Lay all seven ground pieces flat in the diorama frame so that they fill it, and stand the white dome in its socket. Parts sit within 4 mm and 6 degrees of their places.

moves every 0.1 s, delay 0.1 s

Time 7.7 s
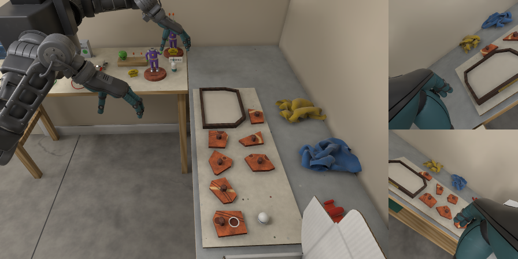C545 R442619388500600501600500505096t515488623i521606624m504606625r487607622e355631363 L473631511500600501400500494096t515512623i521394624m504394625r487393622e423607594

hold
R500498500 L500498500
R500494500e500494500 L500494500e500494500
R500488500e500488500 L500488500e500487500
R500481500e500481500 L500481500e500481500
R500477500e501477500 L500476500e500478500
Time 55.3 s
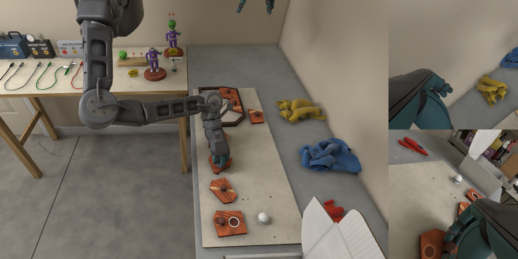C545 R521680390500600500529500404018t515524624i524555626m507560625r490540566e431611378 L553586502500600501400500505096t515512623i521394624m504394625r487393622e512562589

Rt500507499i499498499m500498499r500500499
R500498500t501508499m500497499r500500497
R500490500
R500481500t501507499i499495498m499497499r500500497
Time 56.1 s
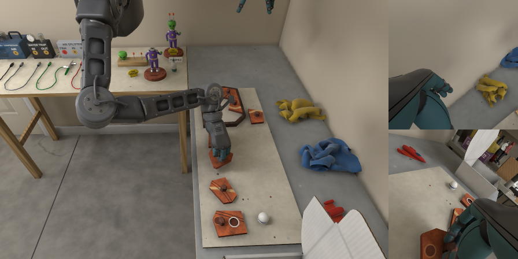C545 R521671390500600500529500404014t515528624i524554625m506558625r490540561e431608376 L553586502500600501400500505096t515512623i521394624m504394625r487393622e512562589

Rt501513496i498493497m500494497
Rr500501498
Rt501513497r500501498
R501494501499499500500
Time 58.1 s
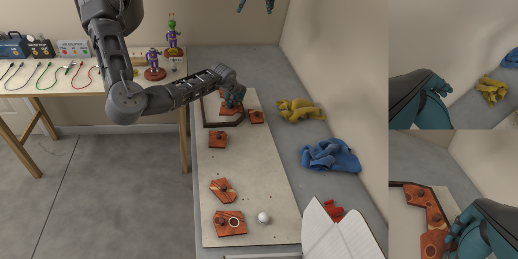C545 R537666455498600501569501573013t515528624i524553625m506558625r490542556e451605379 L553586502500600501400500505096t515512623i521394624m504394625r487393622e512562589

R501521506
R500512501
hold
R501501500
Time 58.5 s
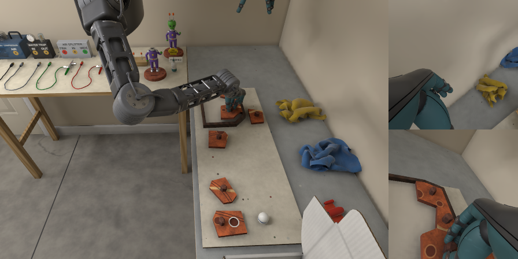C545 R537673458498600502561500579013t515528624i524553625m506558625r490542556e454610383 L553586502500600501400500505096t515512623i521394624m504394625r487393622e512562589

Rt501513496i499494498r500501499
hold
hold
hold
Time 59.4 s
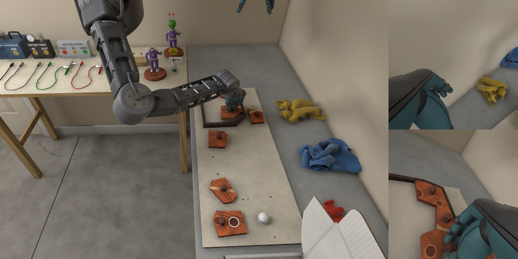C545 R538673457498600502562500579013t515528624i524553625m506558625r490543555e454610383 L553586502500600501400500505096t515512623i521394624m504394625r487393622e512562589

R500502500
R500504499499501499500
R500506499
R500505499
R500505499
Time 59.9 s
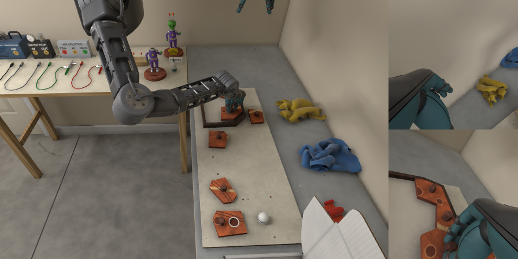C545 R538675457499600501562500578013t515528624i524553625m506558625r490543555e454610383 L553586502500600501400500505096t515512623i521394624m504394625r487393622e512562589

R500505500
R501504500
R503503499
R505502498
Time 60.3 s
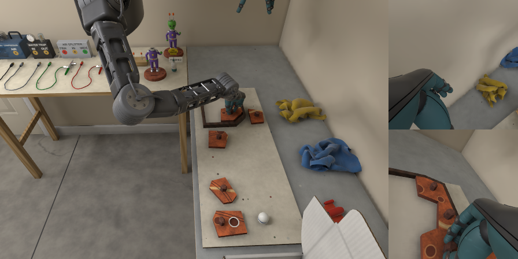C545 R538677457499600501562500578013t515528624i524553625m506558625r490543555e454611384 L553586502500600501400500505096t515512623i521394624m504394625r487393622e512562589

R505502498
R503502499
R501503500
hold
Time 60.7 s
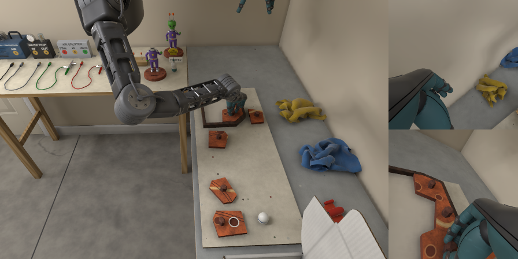C545 R539678456499600501562500578013t515528624i524553625m506558625r490543555e455611384 L553586502500600501400500505096t515512623i521394624m504394625r487393622e512562589

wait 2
Rt501510498i499496499m500495498
Rt500503499i499499499m500498499
Rt500499500i500501500m500501500
Rt500497500i500503500m500503500
Rt500497500i500503500m500503500
hold
R500499500t500495500i500510500m500507500r500499502
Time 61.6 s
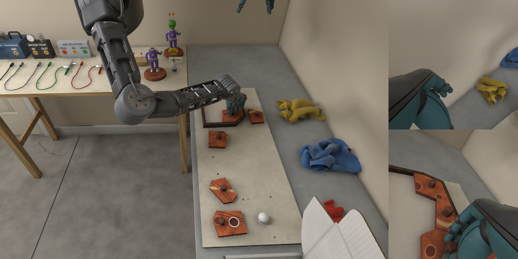C545 R539678456499600501562500578018t515525624i524556625m506561625r490543555e455611385 L553586502500600501400500505096t515512623i521394624m504394625r487393622e512562589

R500494500t500494500i500516500m500511500r500498506
R500486500t501497500r500497507
R500474498500501500500r500498506
R499466493500502500500r500499505
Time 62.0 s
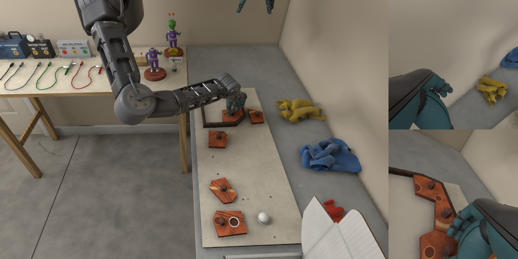C545 R539676456499600501562500578036t515520624i524571625m506571625r490541561e455611384 L553586502500600501400500505096t515512623i521394624m504394625r487393622e512562589

R496470474500506500500m500501500
R492482455500510501500
R489494440500513501500
R488500436500514500500
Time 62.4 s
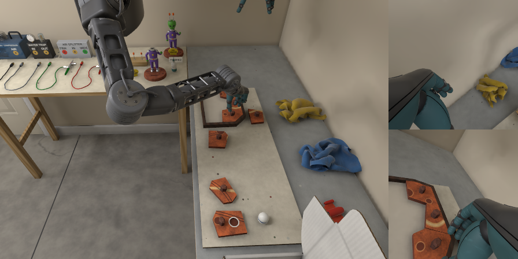C545 R538665447499600501568500573038t515520624i524573625m506573625r490540565e450603377 L553586502500600501400500505096t515512623i521394624m504394625r487393622e512562590

R488504434500514500500
R488504434500514500500
R489504434499515500500
R489504433499515500500
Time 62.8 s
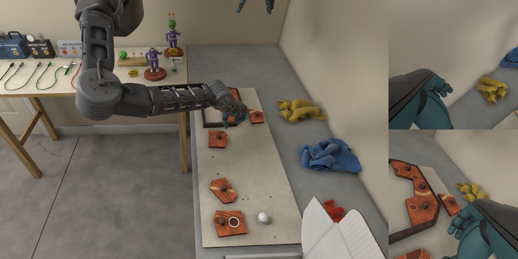C545 R533665421499600502581500558038t515520624i524573625m506573625r490540566e438589368 L553586502500600500400500505096t515512623i521394624m504394625r487393622e512562590

R488504434499515500500
R488504434500515500500
R488504434500514500500
R488504433499514500500
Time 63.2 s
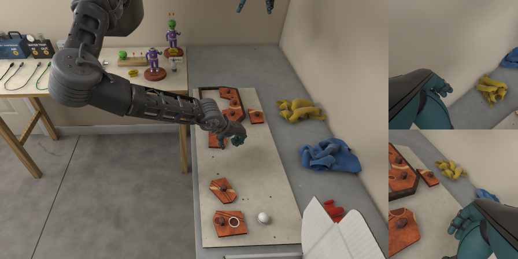C545 R529667394500600501592500540038t515520624i524573625m506573625r490540566e431575364 L553586502500600500400500505096t515512623i521394624m504394625r487393622e512562590

R488504433499515500500
R488504434499515500500
R488504434499515500500
R488504434499515501500
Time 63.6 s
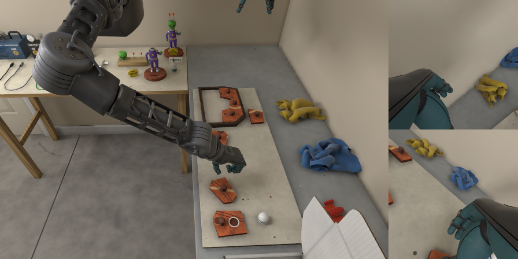C545 R524668368500600501598500521038t515520624i524573625m506573625r490540566e429566363 L553586502500600501400500505096t515512623i521394624m504394625r487393622e512562590

R488504434500515500500
R489504438500514500500
R491503451499511500500
R494502468499507500500
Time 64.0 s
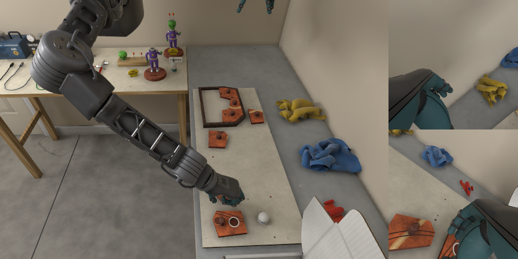C545 R519670342500600501600500501038t515520624i524573625m506573625r490540566e429567363 L553586502500600501400500505096t515512623i521394624m504394625r487393622e512562590

R497501484
R499501495500501500500
R500500500
hold
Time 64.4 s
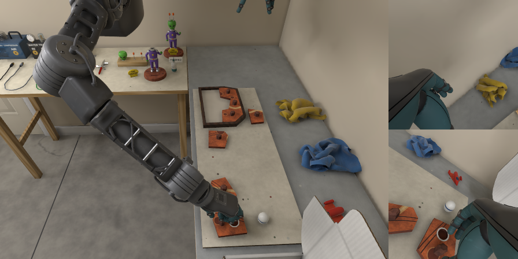C545 R518670333500600500600500495038t515520624i524573625m506573625r490540566e429569363 L553586502500600501400500505096t515512623i521394624m504394625r487393622e512562590

hold
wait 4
R501500501
hold
hold
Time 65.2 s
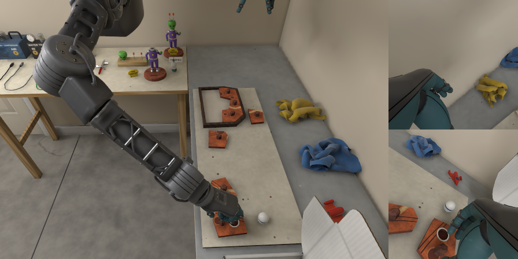C545 R518670333500600500600500494038t515520624i524573625m506573625r490540566e429569363 L553586502500600501400500505096t515512623i521394624m504394625r487393622e512562589

hold
Re500500500
Re500500500
R501500501e500501501
Re500501500
Re478532504
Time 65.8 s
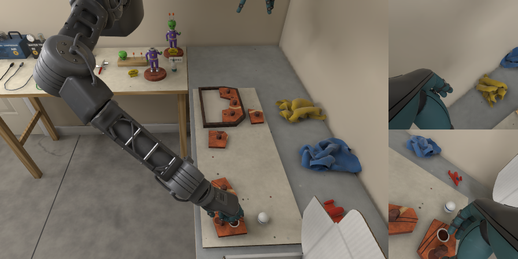C545 R518670333500600500600500494038t515520624i524573625m506573625r490540566e429569363 L553586502500600501400500505096t515512623i521394624m504394625r487393622e512562589

Re473542506
Re467549509
R489496485498503500500e464551512
Re466551515
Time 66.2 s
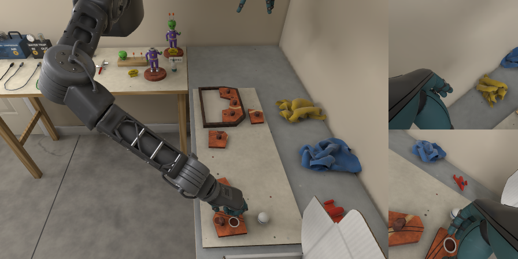C545 R522671338500600502600500498038t515520624i524573625m506573625r490540566e427576364 L553586502500600501400500505096t515512623i521394624m504394625r487393622e512562589

Re476547516
Re489540516
Re497536516
R502498500e499536518
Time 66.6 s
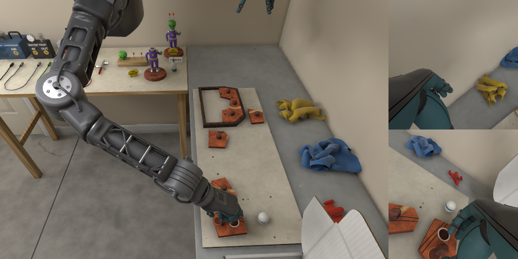C545 R517671333499600501600501494038t515520624i524573625m506573625r490540566e417594370 L553587502500600501400500505096t515512623i521394624m504394625r487393622e512562589

Re502536520
R501499500e506535521
R501499499e509533522
Re513532523
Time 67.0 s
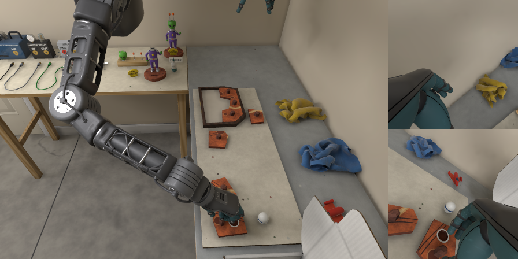C545 R518670333500600501600500494038t515520624i524573625m506573625r490540566e418609377 L553586502500600501400500505096t515512623i521394624m504394625r487393622e512562589

Re512525519
hold
hold
hold
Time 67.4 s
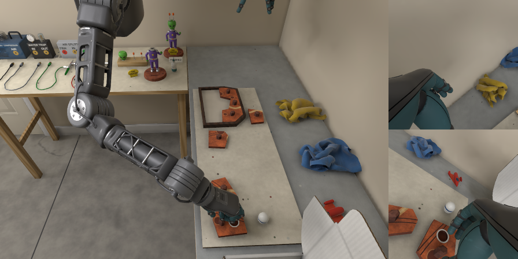C545 R518670333500600501600500495038t515520624i524573625m506573625r490540566e422619385 L553586502500600501400500505096t515512623i521394624m504394625r487393622e512562589

hold
R501506502
R501512502t500503500i500497500m500497500
R500519502i499498500m500499500
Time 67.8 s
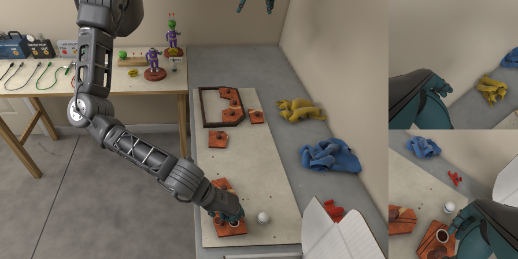C545 R518671333500600500600500495038t515520624i524573625m506573625r490540566e422619385 L553586502500600501400500505096t515512623i521394624m504394625r487393622e512562589

R500521501t500503500i500496500m500497500
R500519501t500503500i500495500m500496500
R501515500t500503500
R500508500i500495500m500496500
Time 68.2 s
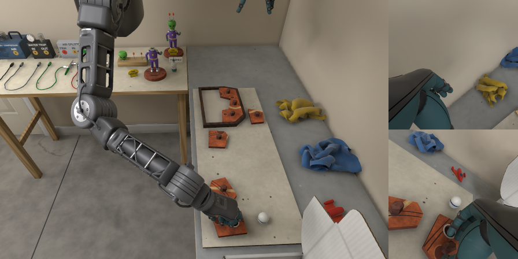C545 R518679334500600501600501495030t515524624i524569625m506569625r490540566e424620386 L553586502500600501400500505096t515512623i521394624m504394625r487393622e512562589

R500503500t499503500i500495500m500496500
Ri500495500m500496500
Rt500503500i500495500m500496500
Rt500503500i500495500m500496500
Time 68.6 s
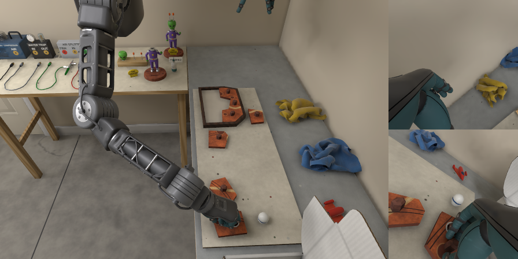C545 R518681334500600501600500495021t515527624i524562625m506564625r490540566e424621387 L553586502500600501400500505096t515512623i521394624m504394625r487393622e512562589

Rt500503500i500495500m500496500
Rt500504500i500495500m500496500
Rt500504500i500495500m500495500
Rt500499500i500494500m500501500
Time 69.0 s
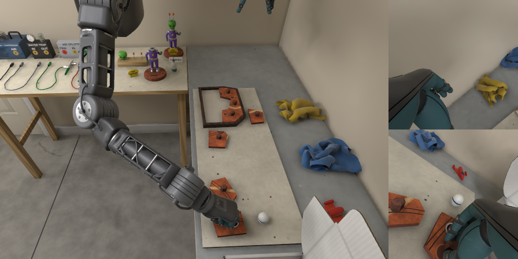C545 R518681334500600501600500495013t515530624i524556626m506560625r490540566e424621387 L553586502500600501400500505096t515512623i521394624m504394625r487393622e512562589

Rt500503499i499498499m500499499
Rt501509498i499497498m500496498r500501498
Rt502514496i498496497m499494497r500500497
Rt501510497i499497498m499496498
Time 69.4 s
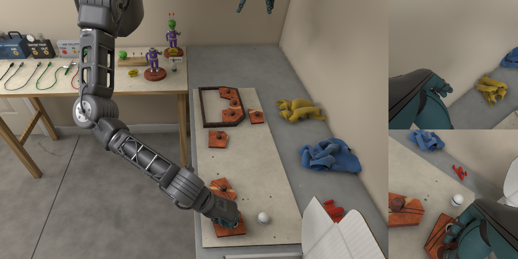C545 R518681334500600501600500495011t515531624i524554625m507559625r490540565e424621387 L553586502500600501400500505096t515512623i521394624m504394625r487393622e512562589

R500498500i499496498m500495498r500500497
R500490500t501509498i499495499r500500497
R500481500
R501475499i499494498m499494498r500501497
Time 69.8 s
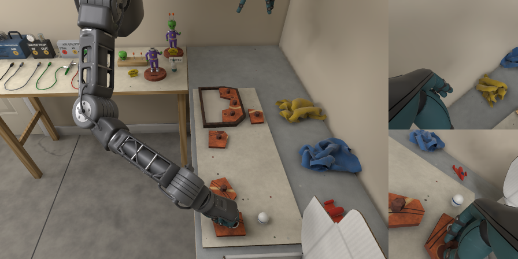C545 R518680334500600501600500495010t515532624i524555625m507559625r490540561e424621386 L553586502500600501400500505096t515512623i521394624m504394625r487393622e512562589

R501476500t501510498
R500484500t501511496m499493497r500501497
Rt501513496i498494498m500493497r500501498
R500499500t501513496
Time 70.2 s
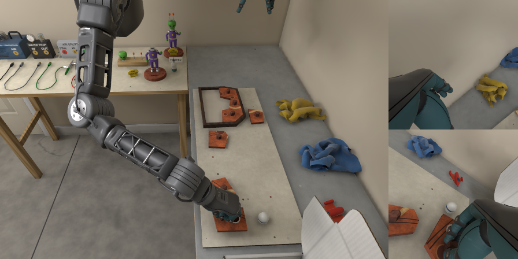C545 R518671334500600500600500495009t515533624i524554625m506559625r490541558e422619385 L553586502500600501400500505096t515512623i521394624m504394625r487393622e512562589

Rr500501499
Rr500501499
R500494501
R501484504500501499500
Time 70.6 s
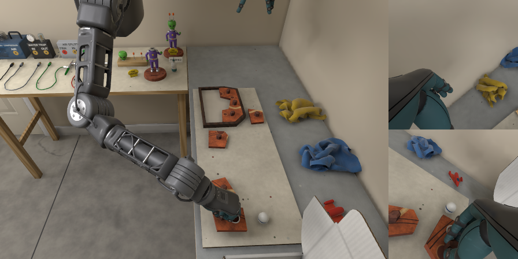C545 R518671334500600500600500495009t515533624i524554626m506559625r490542556e422619385 L553586502500600501400500505096t515512623i521394624m504394625r487393622e512562589

R504479517500507499500
R509482540500516499500
R513490560500523499500e484523528
R516496568500527498500
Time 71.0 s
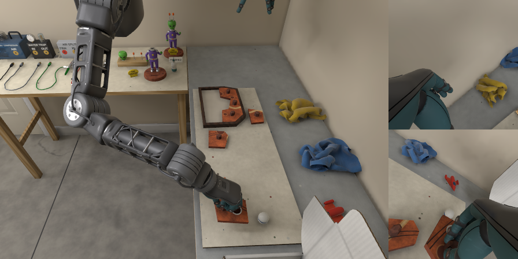C545 R520664341500600500599500485009t515533624i524554626m506559625r490543556e418620387 L553586502500600500400500505096t515512623i521394624m504394625r487393622e512562589

R517499569500528498500
R516499569500528498500
R514499569500528498500
R512499569499528498500
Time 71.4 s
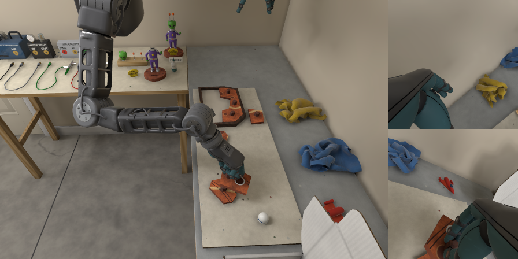C545 R526663368502600499586498449009t515533624i524554626m506559625r490543556e417632402 L553586502500600501400500505096t515512623i521394624m504394625r487393622e512562589

R509500569499527498500
R506500569499526498500
R501500569499524499500e517511535
R497499570499523499500e516505517
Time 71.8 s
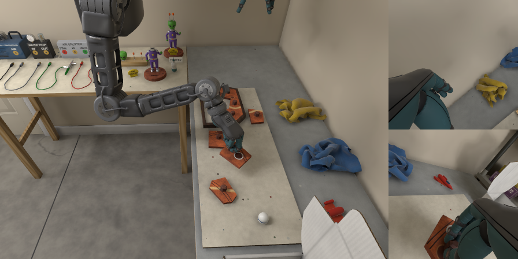C545 R530663396504600497561495421009t515533624i524554626m506559625r490543556e424642423 L553586502500600501400500505096t515512623i521394624m504394625r487393622e512562589

R493500568499522500500e517502508
R489501568499521500500e518502518
R487502568499520500500t500512496m499492496e516504532
R485502568500520500500e514504544
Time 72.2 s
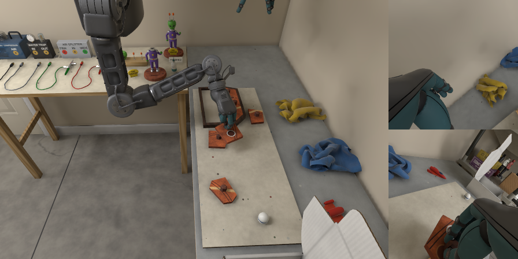C545 R527663424504600494534493406009t515533624i524554626m506559625r490543556e431643431 L553586502500600501400500505096t515512623i521394624m504394625r487393622e512562589

R485502568500519500500e510501557
R485502565499518500500e502496572
R489502549499513501500e497494562
R494501524500507501500e498495533
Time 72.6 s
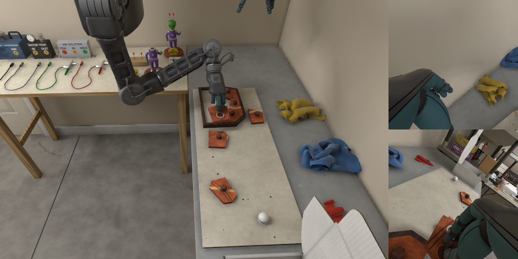C545 R521663451503600492508492401009t515533624i524554626m505559625r490543556e434644453 L553586502500600501400500505096t515512623i521394624m504394625r487393622e512562589

hold
hold
hold
hold
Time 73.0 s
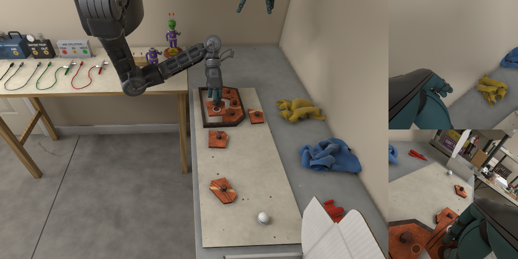C545 R520664457502600492502492400009t515533624i523554625m505559625r490543556e433643461 L553586502500600501400500505096t515512623i521394624m504394625r487393622e512562589

hold
hold
R500500499
hold
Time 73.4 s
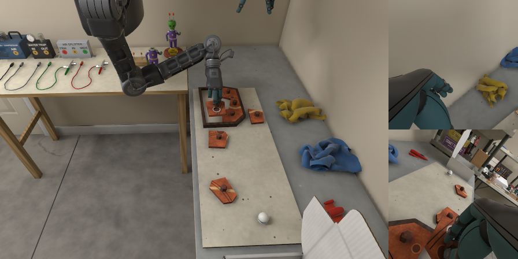C545 R520664457502600492502492400009t515533624i523554625m505559625r490543556e433643461 L553586502500600501400500505096t515512623i521394624m504394625r487393622e512562590

hold
hold
R500505501
R499511502e499502494
R498519508500502499500e500502492
